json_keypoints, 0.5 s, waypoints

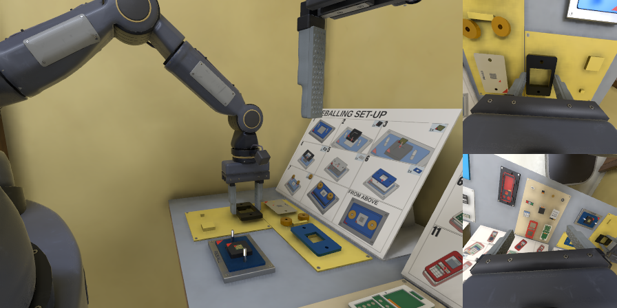R 336 -335 1078, 0 0 -100, 0 100 0, 110. L 564 43 826, 0 1 -100, -91 41 0, 55. Base. Camera 125 -402 1078, 65 74 -18, 75 -67 -2
{"right": {"points": [335.9, -335.0, 1197.8, 335.6, -399.8, 1077.7, 335.7, -269.8, 1077.9]}, "left": {"points": [564.0, 42.1, 946.5, 529.6, 58.5, 826.6, 598.2, 27.2, 826.3]}, "base": [0.0, 0.0, 0.000]}

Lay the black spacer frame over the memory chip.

{"right": {"points": [335.7, -335.0, 1197.7, 335.6, -399.9, 1077.7, 335.7, -269.9, 1077.7]}, "left": {"points": [552.6, 31.8, 977.2, 521.1, 46.9, 857.2, 584.2, 18.2, 857.1]}}
